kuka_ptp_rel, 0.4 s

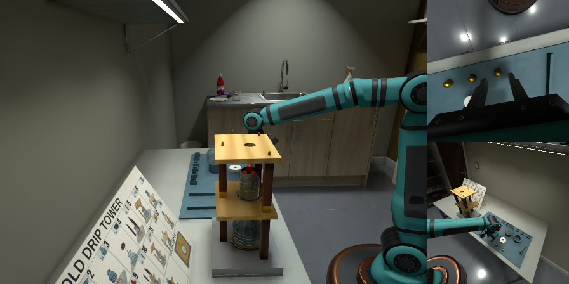R joints 15 2 108 0 70 -27, 638 -153 64, -1 0 -100, -21 98 0, 44. Camera 586 912 562, 20 -92 -33, -98 -21 -2

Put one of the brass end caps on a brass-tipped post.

PTP_REL {A1 0.04, A2 0.88, A3 2.24, A4 0.00, A5 -3.12, A6 -0.04}
